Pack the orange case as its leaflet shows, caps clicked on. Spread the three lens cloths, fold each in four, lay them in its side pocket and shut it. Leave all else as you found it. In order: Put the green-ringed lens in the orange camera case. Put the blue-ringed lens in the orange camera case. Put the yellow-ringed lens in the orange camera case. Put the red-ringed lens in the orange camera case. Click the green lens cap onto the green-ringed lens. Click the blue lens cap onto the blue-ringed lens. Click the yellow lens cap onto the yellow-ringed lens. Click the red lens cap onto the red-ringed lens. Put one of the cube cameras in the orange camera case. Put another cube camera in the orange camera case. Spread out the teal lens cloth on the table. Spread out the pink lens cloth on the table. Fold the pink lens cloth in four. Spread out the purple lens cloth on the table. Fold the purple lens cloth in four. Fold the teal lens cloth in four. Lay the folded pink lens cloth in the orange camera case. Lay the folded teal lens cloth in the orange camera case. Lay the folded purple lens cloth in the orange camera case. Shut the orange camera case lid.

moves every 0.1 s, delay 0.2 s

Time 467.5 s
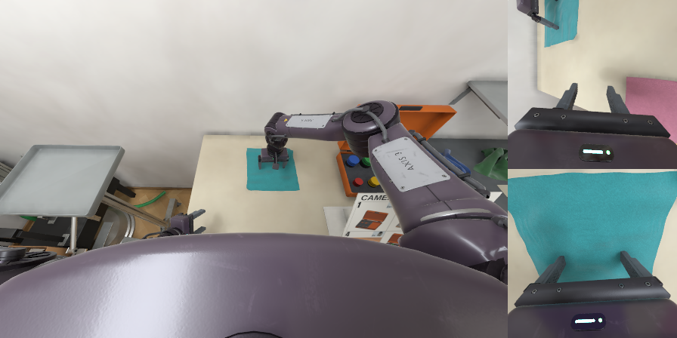C560 R521679355500600500400500495105e560564310 L453655287531576557499560420055e369559241 E500560

R502494500 L504500503499500501500
R501486499500500500500 L507501505497500501500
R502480498500501500460 L509502508496499502500
R505483495500507500460 L511503510495499503500
R508490493500513500460 L514503513494499503500
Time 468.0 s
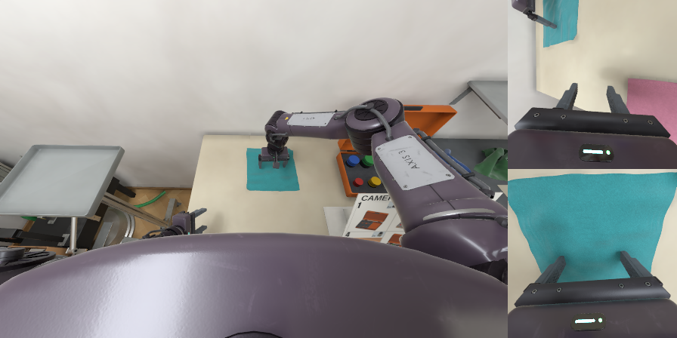C561 R521675355500600500400500495105e562560310 L455656289530578555498558418052e370561242 E500560

R509496492500516500500 L515504515493499503500
R510499491500516500460 L515504516493499503500
R511499490500516500460 L514504515494499503500
R510499490500517500465 L514504514494499503500
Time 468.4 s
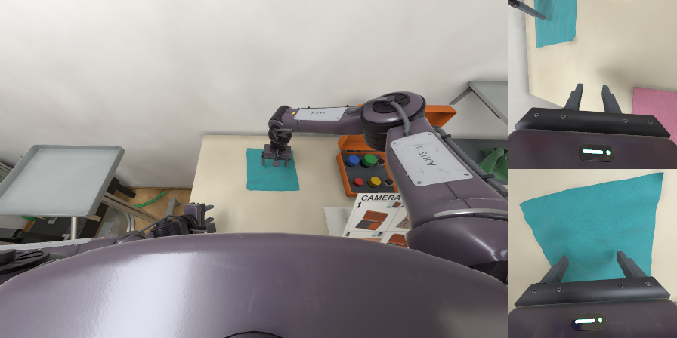C560 R524671353500600500401500515079e569559310 L461658295525584548497550413036e372568248 E500560

R510499490500517500500 L514504514493499503500
R510499490500516500500 L514504515493499503500
R510499491500516500500 L514504515493499503500
R510499491500516500500 L514504514493499503500
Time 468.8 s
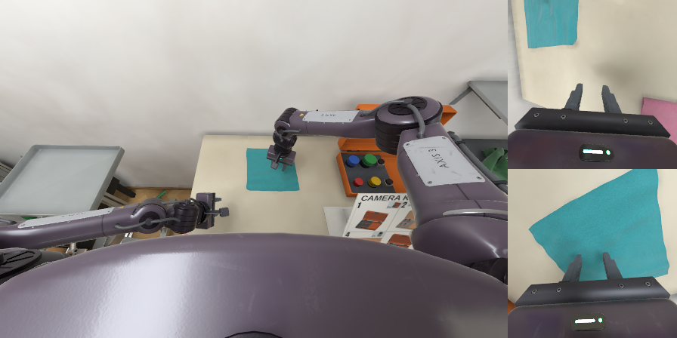C561 R529671349501600500408500540036e576560308 L467659303521589540497541409036e378577259 E500560

R510498491500516500500 L513504514493498503500
R510498490500517500500 L513504514493498503500
R510499491500517500500 L514504514493499503500
R510499491500516501500e510501496 L514504514493499504500
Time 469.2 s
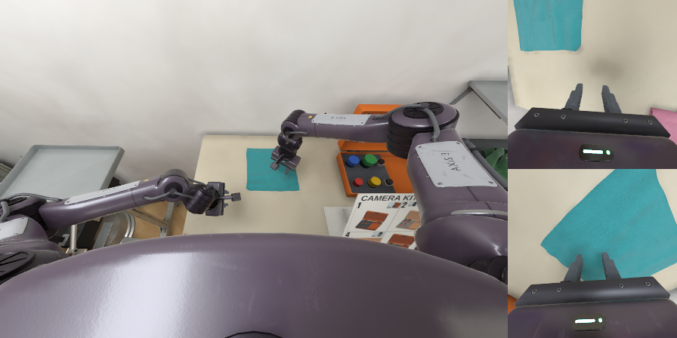C561 R533671345501600500421500562036e582561305 L472661310516594531498532405036e388586270 E500560

R510499491500516500500 L514504514493499504500
R510499491500516500500 L514504514494499503500e528504526
R509499490500516500500 L514504514494499503500e527498527
R509498490500516500500 L514505513494499503500e527494527
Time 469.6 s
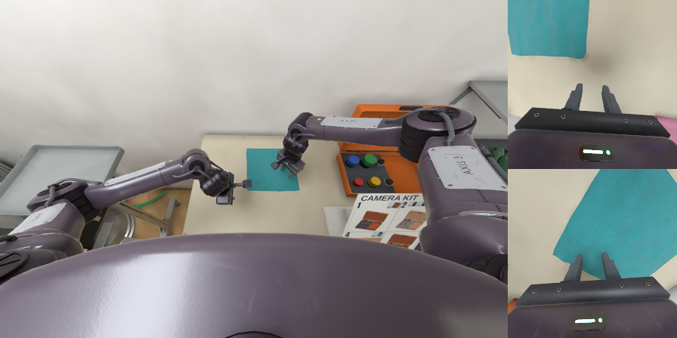C561 R537671341500600500439500580036e588562302 L479663317511597521498521402036e401590281 E500560

R509498491500516500500 L514506512494500503500e526491525
R510499491500517500500 L514507512495500503500e526491523
R510499491500517500500 L514509512495500502500e527490521
R509500491500516500500 L514510512495500502500e528490520
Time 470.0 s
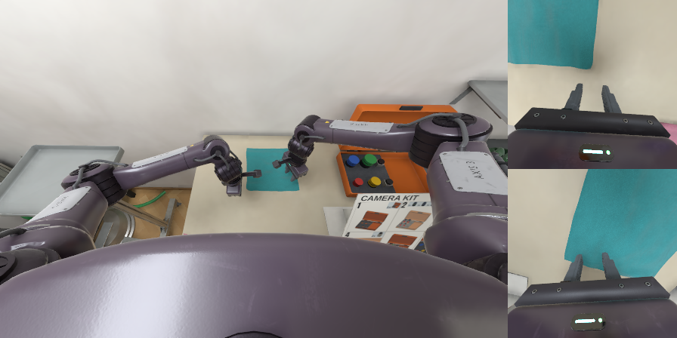C561 R541670337500600500461500592036e593563299 L485666323507599512498512401036e412587292 E500560

R508503491500516500500 L514509512496500503500e530490518
R508506491500516500500 L514509511496500503500e531491516
R507507493500513500500 L512508510496499502500e527494511
R505507494500510500500 L509506508497499501500
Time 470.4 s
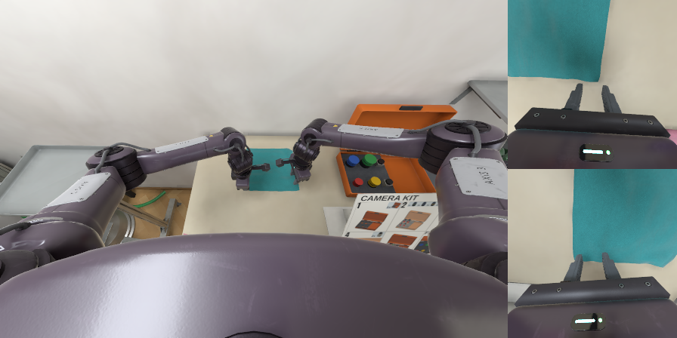C561 R545671334500600500486500599036e597565296 L491671329502600505498505400036e425582300 E500560

R502504496500507500500 L505503504498500501500
R500502497500504500500 L502501502
R500501498500502500500
hold
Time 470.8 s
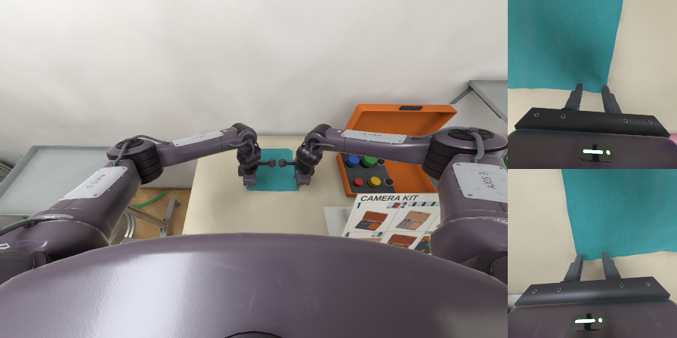C561 R547674332500600500500500600036e598566294 L495673332500600500499500400036e431582302 E500560

hold
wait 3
R497498500 L498500499
L497500499
hold
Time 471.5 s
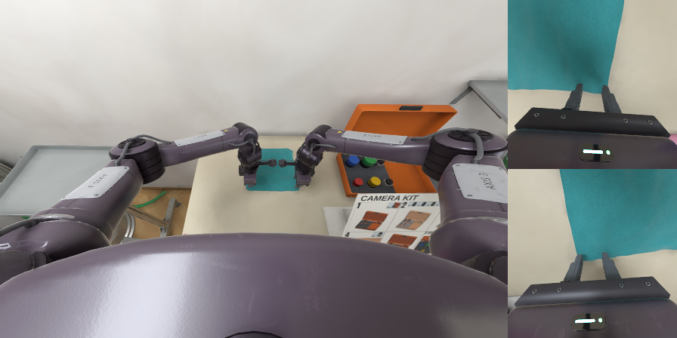C561 R547674332500600500501500600036e598566294 L495673332500600500499500400036e431582302 E500560

hold
hold
R499500499 L500500498
R499501499 L500501497
R499503499 L500504497
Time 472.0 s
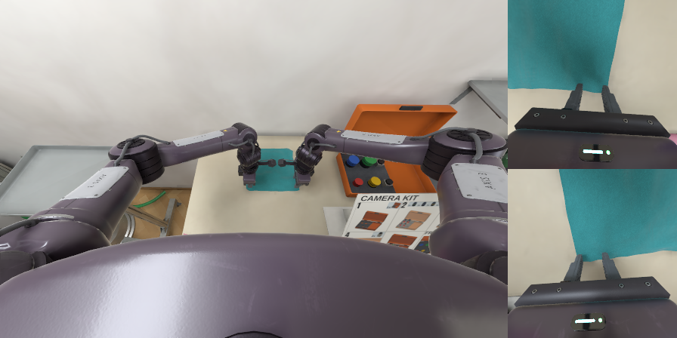C561 R547674332500600500501500600036e598566294 L494673332500600500499500400036e431582302 E500560

R500504499 L500506497
R500505500 L500507500
R499505501 L500507504
R499503500 L499505503
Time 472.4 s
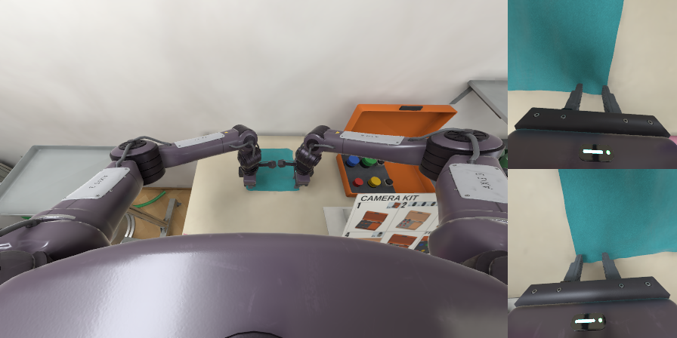C561 R547676332500600500501500600036e597567295 L495676332500600500499500400036e432583301 E500560

R499501499 L499503501
hold
hold
R500499499
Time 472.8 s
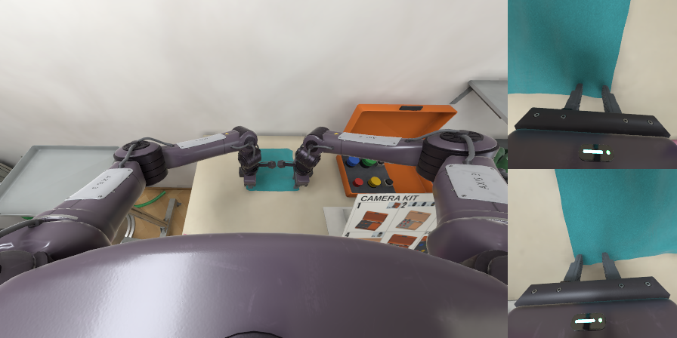C561 R546677333500600500501500600036e597568295 L495678333500600500499500400036e433583301 E500560

hold
hold
R499501499 L499501499
R499502499 L499502499
R499502499 L499502499
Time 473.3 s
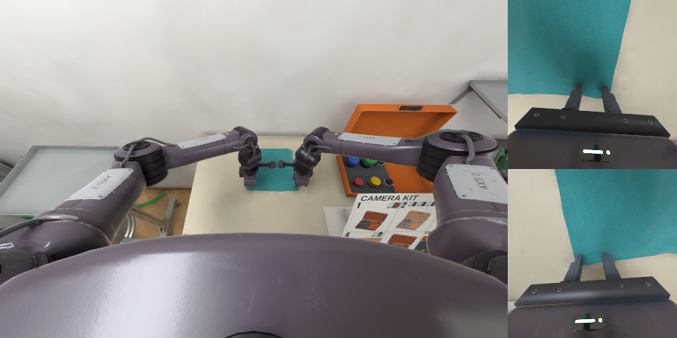C561 R547678333500600500501500600036e597568295 L495678333500600500499500400036e433584301 E500560

R499501499 L500502499
R499501499 L500502499
R499502499 L499503499
R499503498 L498503497
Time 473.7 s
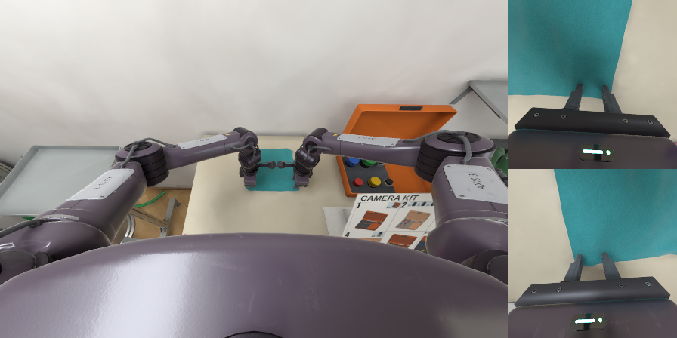C561 R547679333500600500501500600036e596569295 L495679334500600500499500400036e434584301 E500560

R498503496 L497502496
R495503492 L494502493
R493502488 L492503489
R491502484 L489503485
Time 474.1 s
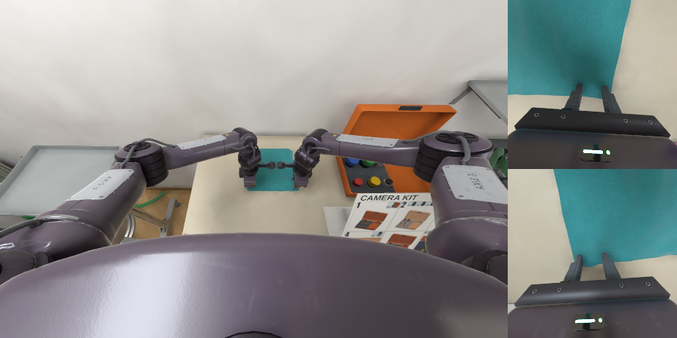C561 R545679332500600500501500600036e596569295 L494679333500600500499500400036e432584301 E500560

R489502482 L486503483499501500500
R487502480500501499500 L485503481
R486502478 L485503479
R487502477 L485503478
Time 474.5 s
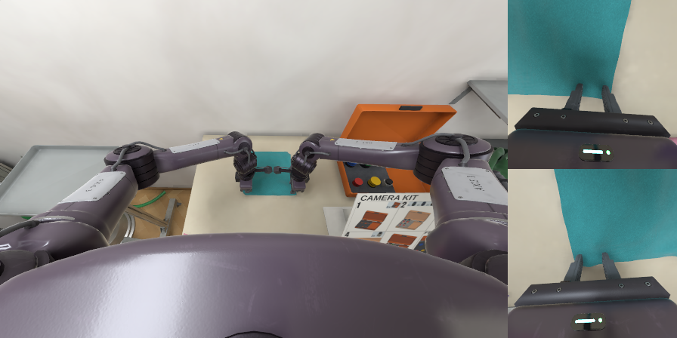C560 R541679325500600500502500600036e596570295 L490679326501600500498500400036e425585299 E500560

R488502478 L485503478500500501500
R488502478 L485503478
R488502478 L486503478
R488503478 L486503479500501500500
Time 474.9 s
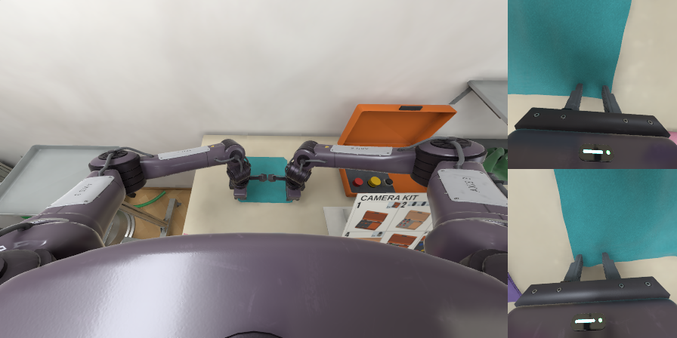C560 R536679317501600500502500600036e596572294 L484679318500600500498500400036e418586296 E500560

R488503478500501500500 L487503479
R489503477 L487503478
R489502477 L487503478
R490502477 L488503479
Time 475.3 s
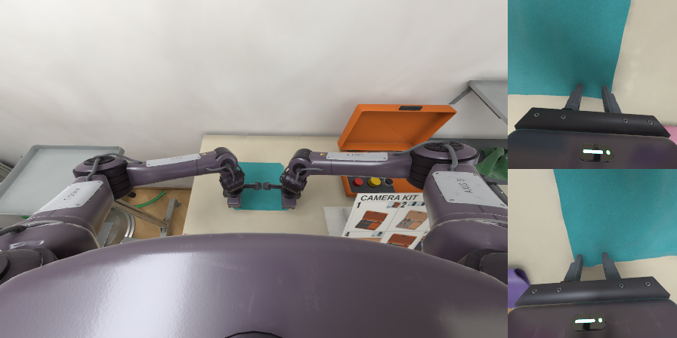C560 R531679308500600500503500600036e595575294 L480679309500600500497500400036e411587292 E500560

R490502478 L488503478
R491502478 L489503478
R491502478 L489503479
R492502479500501500500 L491503480500501500500
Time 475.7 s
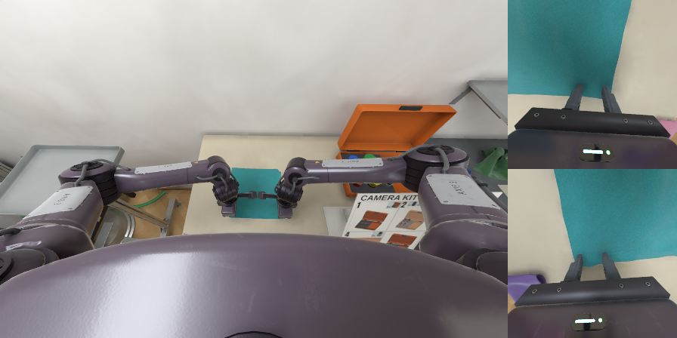C560 R527679299500600500503500600036e593577293 L475679301500600500497500400036e405587288 E500560

R494502481 L492503481
R496502484 L494503484
R497502487 L496502487
R499503491 L497502491
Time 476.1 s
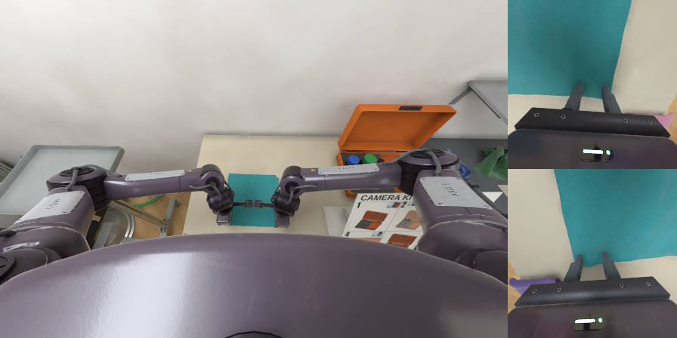C560 R524679292500600500504500600036e592580293 L473679294501600500496500400036e402587285 E500560

R500502494 L498503494
hold
hold
R500502498
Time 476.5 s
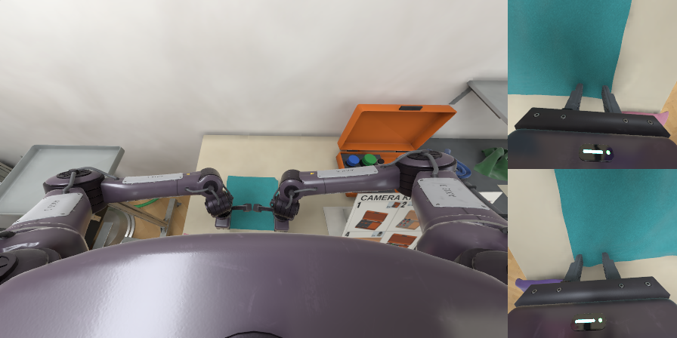C560 R523679290500600500504500600036e592581293 L472679292500600500496500400036e401587284 E500560

hold
B499500500
B491500500
B477500500
B463501500
R501502492500500500497 B452501500
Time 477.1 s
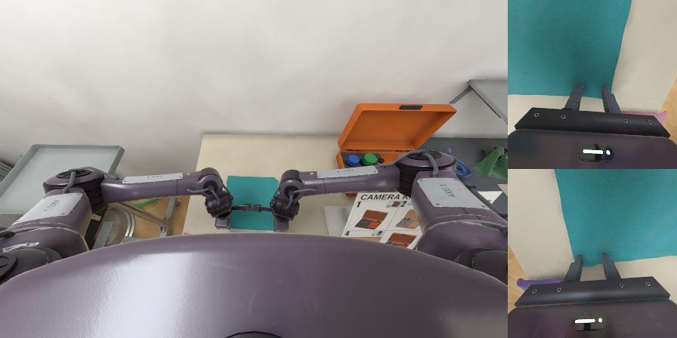C561 R523679288500600500504500600036e592580290 L472679291501600500496500400036e401587282 E500560

R501502493500500500490 B446501500
R501502497500500500490 B447500500
R501502500500500500490 L499503500 B455500500
R500503503500500500505 B467500500
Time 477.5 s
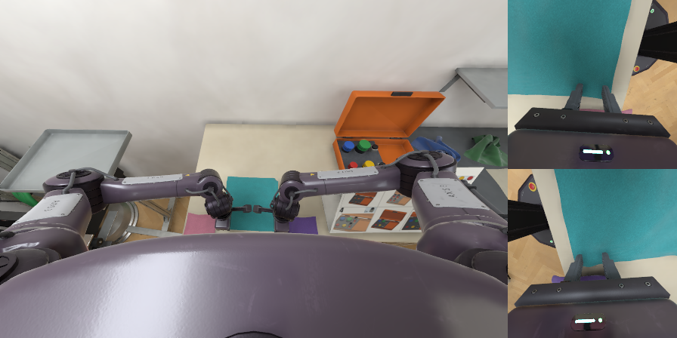C560 R523679290500600500504500600033e592581294 L472679292500600501496501400036e401587285 E500560

R500503504499500500510 B482500499
hold
R501502503
hold
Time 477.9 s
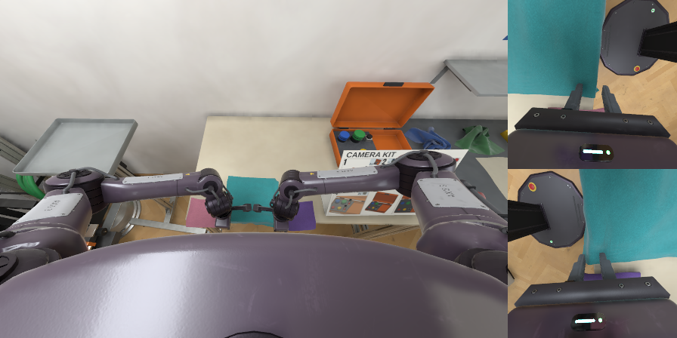C560 R523679291500600500504500600027e592581295 L472679293500600501496501400036e401587286 E500560

hold
hold
hold
hold
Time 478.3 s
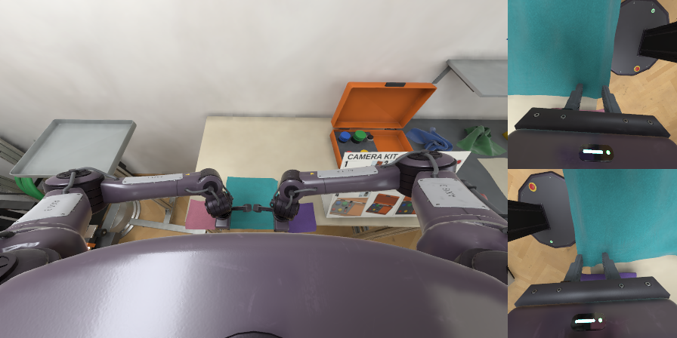C560 R523679290500600500504500600037e592581293 L472679292500600501496501400037e401587284 E500560

hold
hold
hold
R500496499500500500500 L500496499500500500500
R500492499 L500492499
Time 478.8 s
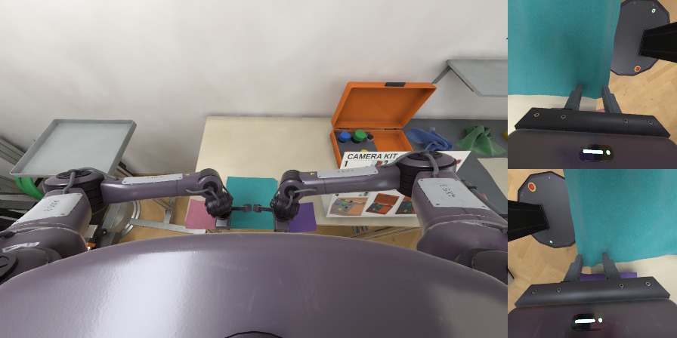C560 R523679290500600500504500600037e592581293 L472679292500600501496501400037e401587284 E500560

R500486500501500500500 L500486500501500500500
R501483499502500501519 L500483499502500499519
R501487499507499503500 L499487499507501497500
R501493499512497504500 L498493499512501495500
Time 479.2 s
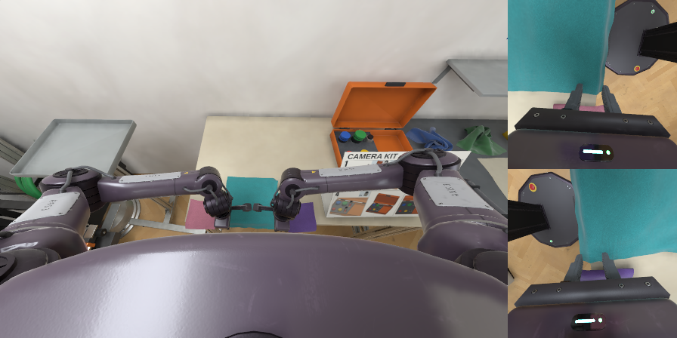C561 R523674289499600502504498600036e593579292 L472674291501600503496503400036e400586284 E500560

R501496499514497505500 L498496497513501495500
R500496499514498505500 L499496498514502495500
R501496499514498505500e517492488 L499496498514502494500
R501496500513498505500e516487492 L499495499513501494500
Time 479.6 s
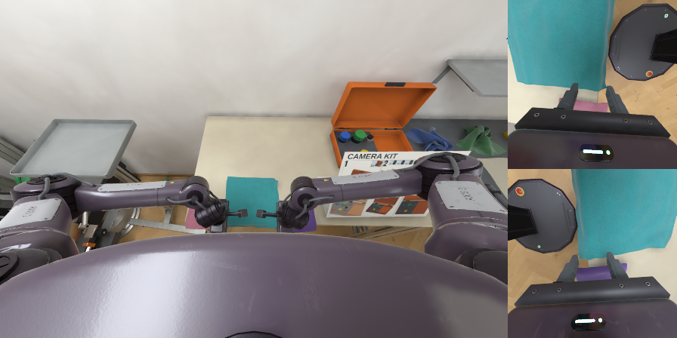C560 R523671290492597521501479598055e601577288 L471671291509597522495522403055e390583277 E500560

R501495500512498504500e511485498 L499495499512501495500
R499496499511498504500e500482510 L499496499511501495500
R499496499511498505500e490481519 L499496499510501495500
R500496501510498504500e491492512 L498496500510501496500
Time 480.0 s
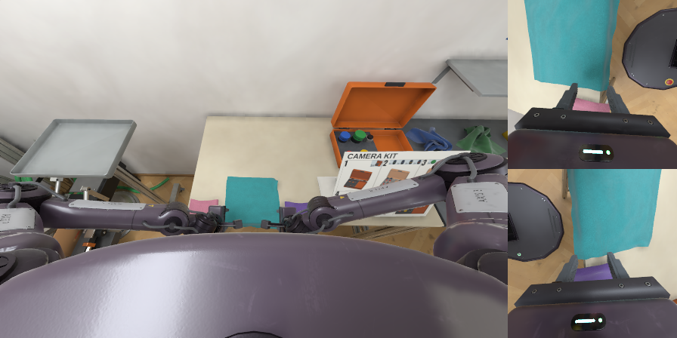C560 R524670290485591538500461592055e605571288 L471670291516591538496539408055e383576272 E500560

R499496500509499504500e501511494 L499496500510501496500e502504501
R501496499509499504500e509527477 L499496500510501496500e503509497
R504496499511499504500e507532475 L499496498511501496500e504514494
R503496499513498504500e498532480 L499495497513501496500e504518490
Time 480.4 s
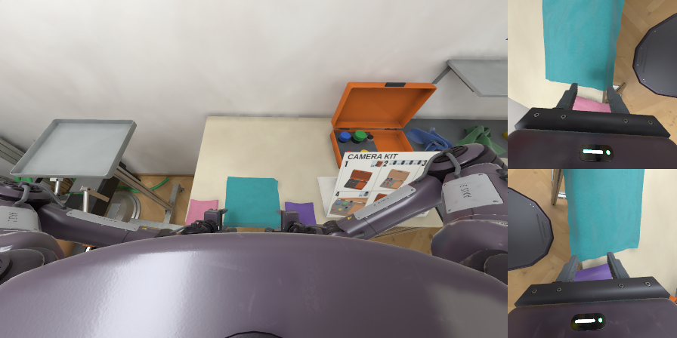C561 R524668289479584550500449586055e605575285 L470668290523584550497552414055e383577271 E500560

R502497497515498504500e491534482 L498497495514500496500e507523486
R501500493516499503500e488538477 L497500492515500497500e510528482
R499502488516500502500e495539461 L497503488515500499500e511529479
R499503485515500501500e504534444 L499504486514500500500e512528477
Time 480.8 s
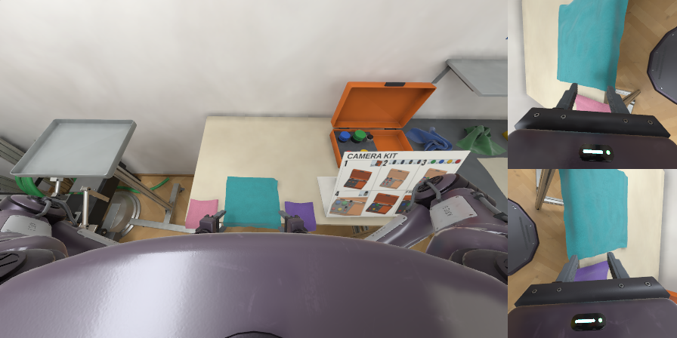C560 R525667288474571565501433574055e602589277 L469667288528571565499568427055e386587265 E500560

R502505483515501500500e507527437 L500505484514499500500e513526475
R503506483515501500500e503521438 L500505483515499500500e511524468
R502507484515500500500e497516445 L499507484515500500500e509520460
R501511487515500499500e491514455 L498511488514500500500e509516458
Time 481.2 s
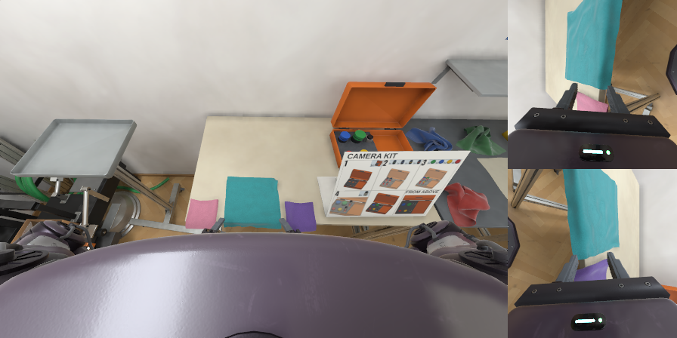C560 R525669282474555579501418557055e604601252 L469669282528555579499582443055e391599254 E500560

R500515493513500500500e486513465 L498515493513500500500e512514465
R500518500510500500500e486511476 L500518500510500500500e514513476
R500518504507500500500e487509485 L500518504506500499500e512510484
R500513504504500500500e491506490 L500513504504500500500e508506490
